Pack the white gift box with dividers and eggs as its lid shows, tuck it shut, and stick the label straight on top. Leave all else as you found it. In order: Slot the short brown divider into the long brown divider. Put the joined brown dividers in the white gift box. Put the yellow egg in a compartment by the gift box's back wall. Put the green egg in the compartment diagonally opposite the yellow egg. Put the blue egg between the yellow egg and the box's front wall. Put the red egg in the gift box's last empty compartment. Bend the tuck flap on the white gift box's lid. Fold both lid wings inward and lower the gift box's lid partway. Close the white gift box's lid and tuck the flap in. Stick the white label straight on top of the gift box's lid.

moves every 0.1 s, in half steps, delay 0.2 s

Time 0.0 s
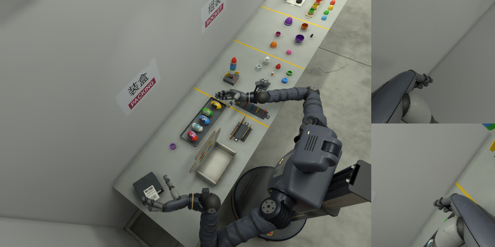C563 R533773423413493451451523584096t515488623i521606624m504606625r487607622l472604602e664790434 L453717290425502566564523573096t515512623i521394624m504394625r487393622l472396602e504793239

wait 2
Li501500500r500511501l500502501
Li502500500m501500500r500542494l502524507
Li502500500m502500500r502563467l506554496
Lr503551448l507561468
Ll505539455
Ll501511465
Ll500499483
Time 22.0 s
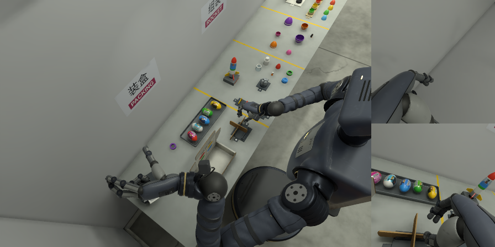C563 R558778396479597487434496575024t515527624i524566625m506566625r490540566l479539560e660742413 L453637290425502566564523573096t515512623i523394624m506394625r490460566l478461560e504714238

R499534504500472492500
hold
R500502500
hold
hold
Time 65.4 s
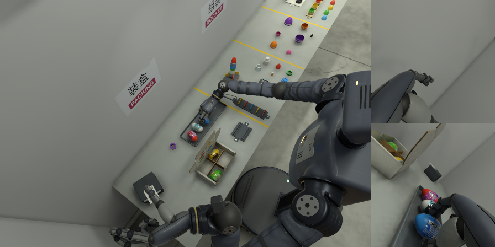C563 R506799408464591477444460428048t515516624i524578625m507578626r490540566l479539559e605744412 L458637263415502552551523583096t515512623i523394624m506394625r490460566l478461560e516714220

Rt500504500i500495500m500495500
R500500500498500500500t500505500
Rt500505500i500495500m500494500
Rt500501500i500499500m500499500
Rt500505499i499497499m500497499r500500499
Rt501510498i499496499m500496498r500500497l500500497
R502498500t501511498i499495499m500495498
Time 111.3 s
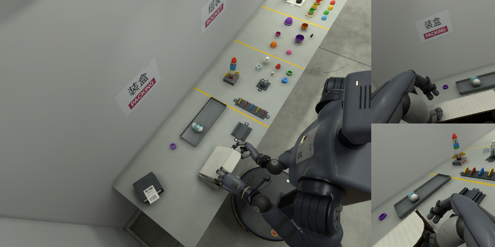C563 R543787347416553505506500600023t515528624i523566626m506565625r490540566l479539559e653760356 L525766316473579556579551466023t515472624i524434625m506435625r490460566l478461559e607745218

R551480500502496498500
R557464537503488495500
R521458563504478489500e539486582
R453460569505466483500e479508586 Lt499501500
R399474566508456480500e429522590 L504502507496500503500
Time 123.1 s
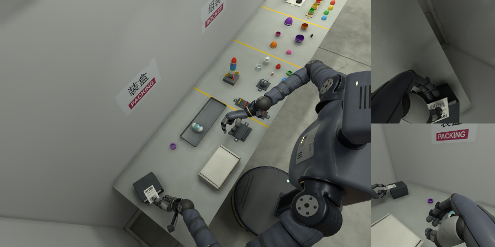C563 R534766369463574444408480535009t515535624i523559625m506558625r491540566l478539559e642729430 L438790290412518544488402518016t515469624i523437625m506437625r490460566l478461559e519719221

Lt500496500i500504500m500505500
Lt500496500i500504500m500505500
Lt500496500i500504500m500505500
Lt500495500i500504500m500505500
Lt500495500i500505500m500504500
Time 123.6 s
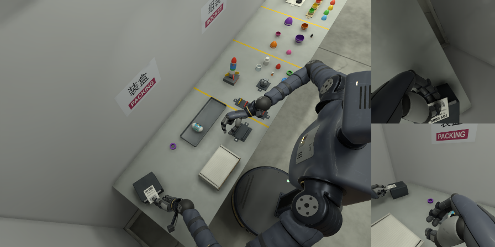C563 R534766369463574444408480535009t515535624i523559625m506558625r491540566l478539559e642729430 L438790290412518544488402518004t515463624i524443625m506445625r490460566l478461559e519719221

L502494498i500505500
L506482491t500496498i500501499m500502499
L516472487500500498500t501491496i499502498m499504497r500500498l501499498
L530466486497498496500t501488495i499503498m499507496r500500497
L555464507495496495500m499506497l501500497
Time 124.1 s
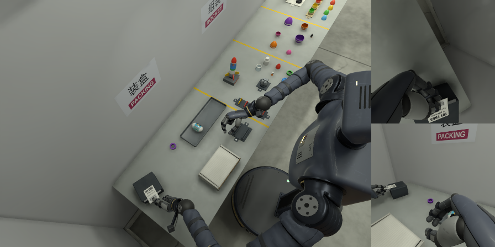C563 R533766369463574444408480535009t515535624i523559625m506558625r491540566l478539559e642729430 L438788289412519544488402518000t515460625i524447625m507448626r490460566l478461559e519716218

L581468535490494492500r500500497l500500498
L601474555488490490500t501490497r500500497l500500498
L611478565485488487500i499504498r500500497l500500498
L614480567483488485500r500500497l501499498
L614480567482486483500
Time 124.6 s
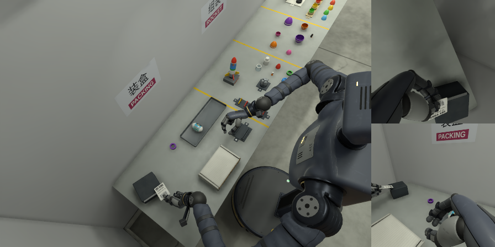C563 R534766369463574444408480535009t515535624i523559625m506558625r491540566l478539559e642729430 L459780295411528537480405525000t515459624i524447625m506448625r490460561l479460556e519716218

R489504488498494492500 L614480567482484483500r500499497l500499498
R472514465496486480500 L614480569480484484500
R457520450496478470500 L614480569480486484500
R452522445494472462500 L612480569482486483500r499499499l500499498
R453522442494468458500 L614482569482486483500e490520631
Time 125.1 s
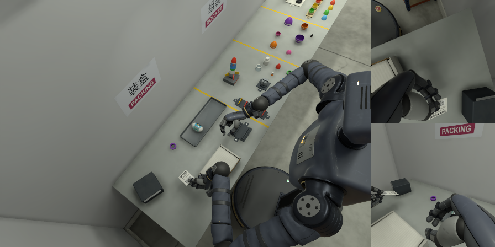C563 R530768364474576440405490528009t515535624i523559625m506558625r491540566l478539559e629729432 L490775312414547519462415536000t515459624i524446625m506448625r491459558l479459553e515728242

R455522442495466456500 L616482568485488485500e477484639
R455520442494470458500 L602492559485490489500r500499499e479466627
R455520442495474464500 L579514547488492492500e492472602
R468514453497482476500 L551522528495494495500e501486563
R487504476498492490500 L523512512e501496526
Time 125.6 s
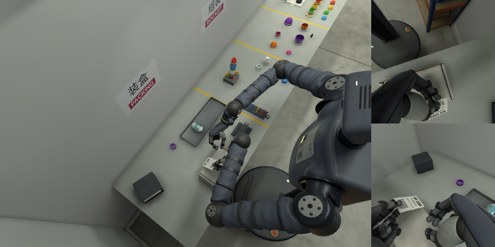C563 R519774348522573435404529499009t515535624i523559625m506558625r491540566l478539559e594724426 L519772329419559502448427543000t515459624i524446625m506448625r490458556l478458551e511726275

R499500494
hold
hold
L502518498499500496500e496492499
R500502498 L503534495498500492500e494488499
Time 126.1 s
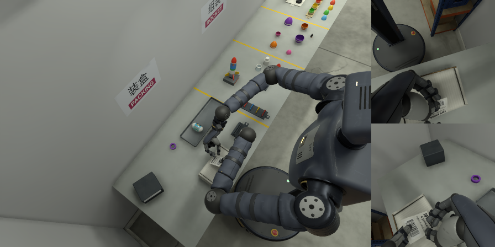C563 R517775343531570436407536493009t515535624i523559625m506558625r491540566l478539559e590725423 L524774331420560500446428543000t515459624i524446625m506448625r490458556l478458551e512726278

R501512485 L503534493499500494500e494490501
R505524473500502500500 L505526495499502496500e496494501
R506532468 L505522495e496494503
R507534472500502500500 L505520495e498496502
R505532483 L505518495e500500502
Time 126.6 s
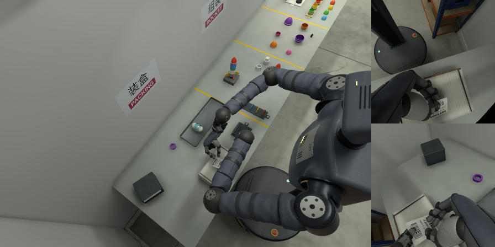C563 R517779340531570436407536494009t515535624i523559625m506558625r491540566l478539559e589727420 L525782330423564500443431544000t515459624i524446625m506448625r490458556l478458551e510723279

R502528491500502500500 L507516496
R501524496
R500518498 L502502500
R500516500
R502514500
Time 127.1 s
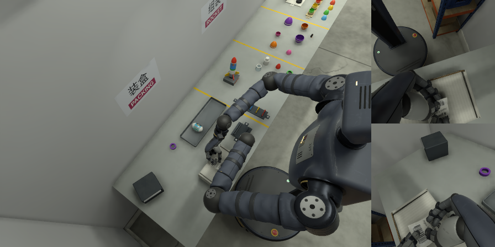C563 R518787336530570435407536495009t515535624i523559625m506558625r491540566l478539559e589731417 L526786329423564500443431544000t515459624i524446625m506448625r490458556l478458551e510724279

R502510500 Lm500507496r500499500
hold
Rm500503502
hold
Rm500504503 Lt501493497i499503499m499505497
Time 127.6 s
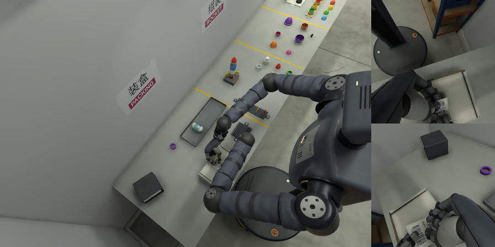C563 R517789336530570435406535495008t515535624i523559625m506556623r491540566l478539559e589732417 L526786329423564500443431544000t515459624i524447625m506448625r490457556l478458551e510724279

Lt500498499i500501500m500502499
Rm500505503 Lt500501500i500499500m500499500
Rm500506503 L500500500t500502500i500498500m500498500
Lt500503500i500496500m500496500
Rm500507503 Lt500504500i500495500m500496500
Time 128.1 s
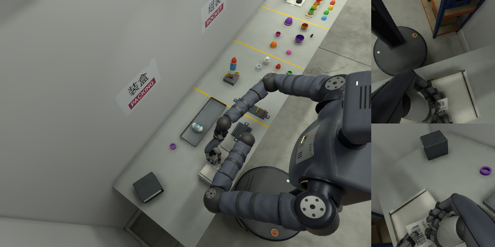C563 R517789336530570435406535495008t515535624i523559625m506556624r491540566l478539559e589732417 L526786329423564500443431544000t515460624i524446625m506447625r490457556l478458551e510724279

Lt500506500i500494500m500492500r500502503l500502504
Rm500508503 Lm500492499r500503504l500501503
Rm500508504 Lm500493499r500502506l501502506
Rm500509504 Li500499500
L504500497m500500501l500500503
